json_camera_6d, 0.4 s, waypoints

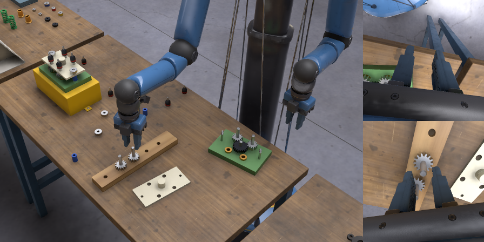R -163 74 1552, 0 73 68, 93 24 -26, 28. L 392 4 1620, 0 73 68, 72 48 -51, 30. Base. Camera 1215, 0 -73 -68
{"right": {"position": [-0.163, 0.074, 1.552], "rotation": [0.356, -0.639, 0.682, 0.935, 0.241, -0.262], "gripper": 0.028}, "left": {"position": [0.392, 0.004, 1.620], "rotation": [0.696, -0.492, 0.523, 0.718, 0.476, -0.508], "gripper": 0.030}, "base": [0.000, 0.000, 0.000]}

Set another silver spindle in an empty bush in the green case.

{"right": {"position": [-0.163, 0.103, 1.580], "rotation": [0.356, -0.639, 0.682, 0.934, 0.241, -0.262], "gripper": 0.028}, "left": {"position": [0.391, 0.004, 1.620], "rotation": [0.696, -0.492, 0.523, 0.718, 0.476, -0.508], "gripper": 0.030}, "base": [0.000, 0.000, 0.000]}
